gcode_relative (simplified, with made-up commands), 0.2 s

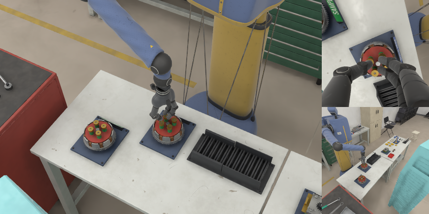R 635 85 144, 0 -1 -100, -96 27 0, 13, tips 0 -18 177, 15 17 178, -15 17 178. Base. Camera 1535 888 1749, -46 -41 -79, -65 76 -3

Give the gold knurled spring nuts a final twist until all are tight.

G91 G1 X3.4 Y1.1 Z-1.0 A0.3 B0.0 C20.8 S13.4
